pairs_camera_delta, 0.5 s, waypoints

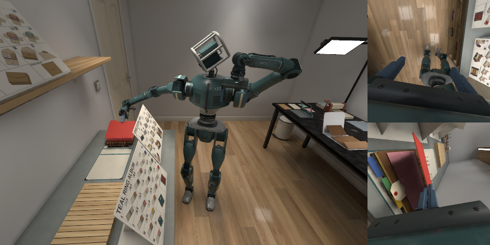R -510 -7 1372, 5 77 -63, 4 -63 -77, 0. L 263 -116 881, -2 87 50, -96 -16 24, 110. Base. Camera 1649, 2 -87 -50

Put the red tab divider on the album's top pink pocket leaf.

R: position x=-3 y=+13 z=-1 rotation rx=+0.3 ry=-0.4 rz=+0.8 grip=+1 | L: position x=+0 y=+0 z=+0 | base forward=+0 left=+0 turn_left=+0.0
